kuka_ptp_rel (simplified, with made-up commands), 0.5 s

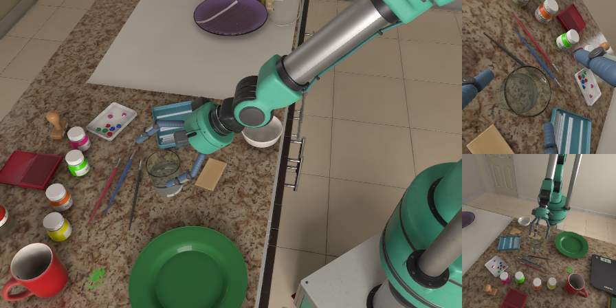R joints -54 0 31 109 3 -7 88, 482 616 127, 44 59 -67, 40 54 74, 128. Torso joints 149. Camera -124 759 864, 55 -31 -77, -50 -86 -2

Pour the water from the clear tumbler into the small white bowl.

PTP_REL {A1 -0.04, A2 1.47, A3 0.55, A4 -0.99, A5 0.19, A6 -1.01, A7 -0.16}
GRIP(128.0)
